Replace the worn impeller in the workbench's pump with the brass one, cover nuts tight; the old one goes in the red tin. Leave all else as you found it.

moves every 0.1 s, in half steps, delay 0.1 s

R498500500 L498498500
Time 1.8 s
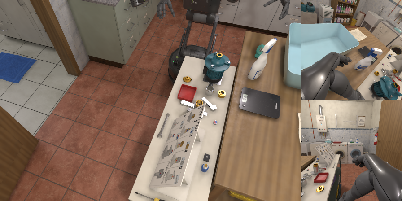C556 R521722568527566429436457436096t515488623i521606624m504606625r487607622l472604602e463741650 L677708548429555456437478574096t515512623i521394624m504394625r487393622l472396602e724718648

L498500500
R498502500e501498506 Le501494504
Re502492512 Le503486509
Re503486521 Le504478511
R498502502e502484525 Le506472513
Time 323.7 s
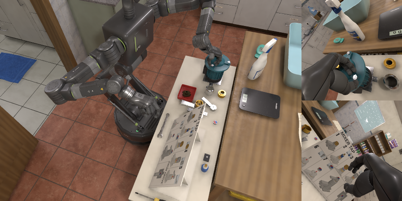C556 R490728383525588460594468488035t515522625i524572626m506572625r490540566l479539560e379711409 L584751484500600500405500470020t515471624i524436626m507435625r490460566l478461559e576687552

Lt500495500i500506500m500506500
Lt500494500i500506500m500506500
Lt500494500i500506500m500506500
L502500502t500499499i499502499m500506499
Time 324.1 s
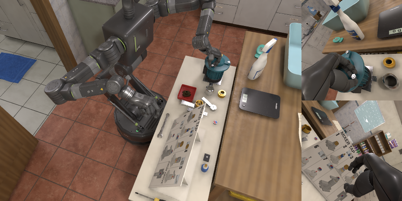C556 R490728383525588460594468488035t515522625i524572626m506572625r490540566l479539560e379711409 L584752484500600500405500470008t515466625i524443626m507443626r490460566l478461559e576688552

Lt501494497i499504498m500502498
Lt501490497i499505498m499502498r500500497l501500498
Lt501492498i499504499m499501499
Lt501494499r500500497l501500497
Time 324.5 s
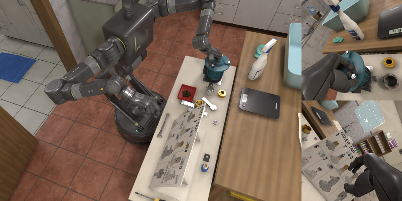C556 R490728383525588460594468488035t515522625i524572626m506572625r490540566l479539560e379711409 L584753484500600500405500470007t514465625i524444626m506444625r490460564l479461558e576689552

Lr500500497
Lt502494498r500499498l500500498
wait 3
Lr499499499l500499499
Lt502493498
hold
Li499505498m500502499r500500499
hold
Ll500500499
L501498504500508500500
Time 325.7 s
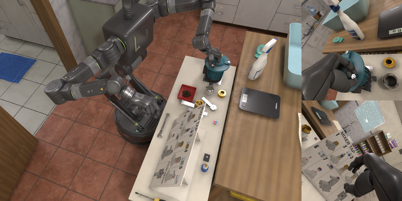C556 R490728383525588460594468488035t515522625i524572626m506572625r490540566l479539560e379711409 L584753484500600500405500470007t515465624i524444626m506444625r490459560l478460554e576689552

L501498504500550500500t501492498
L501498504500596500500m500502499r500499499e504496588
L501498504500628500500
L499498504498636500500e494508625
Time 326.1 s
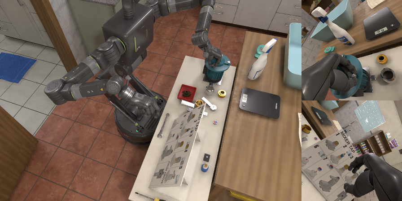C556 R490728383525588460594468488035t515522625i524572626m506572625r490540566l479539560e379711409 L584753484499600501400499508005t516465624i524444626m506445625r490458559l478460554e577688559

L502498502498628500500t499493498e489506610
L502498502498614500500
L502498502498602500500
L502498502498594500500
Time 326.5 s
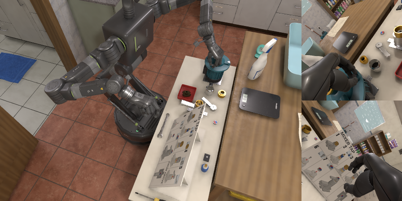C556 R490728383525588460594468488035t515522625i524572626m506572625r490540566l479539560e379711409 L584753484500600501436499577005t516464624i524443626m506444625r490458559l478460553e575689579

Re500500498 L502498500498588500500e496510524
L502498500498586500500
L502498500498586502500e506544499
L502498500500588502500e513576484
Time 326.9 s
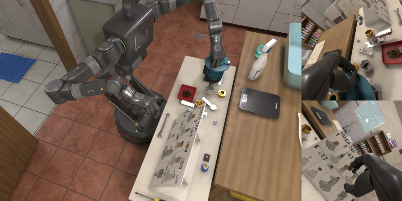C556 R490728383525588460594468488035t515522625i524572626m506572625r490540566l479539560e379711409 L584753484500600500488500599005t516464624i524443626m506444625r490458559l478460553e574692585

L500498500500592500500t498495498i498507498r500500499l501499499e513580470
L500498502500602500500
L500498502500614500500
L500500500500626500500
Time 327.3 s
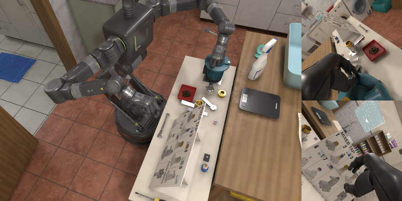C556 R490728383525588460594468488035t515522625i524572626m506572625r490540566l479539560e379710409 L584752484500600501547499588005t515464624i524443626m506444625r490458558l479459553e577705579

L500500502500632500500e507508380
L500498502500608500500
L500498502500566500500t499494499i499505498
L500498502500524500500t500497500i500502500m500501500
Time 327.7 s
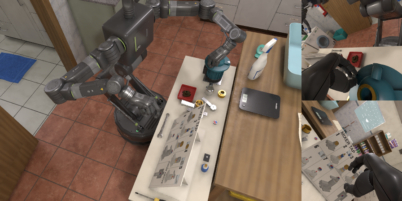C556 R490728383525588460594468488035t515522625i524572626m506572625r490540566l479539560e379710409 L584753484500600500594500533006t515465624i524444626m506444625r490458558l479459553e579707559

L499496504500498498500t500499500i500499500m500499500
L499496504500456498500t500501499i500498500m500499500
L501496504500410498500t500501499i500498500m500498500e502494589
L501496504500378500500t500502499i500497500m500497500
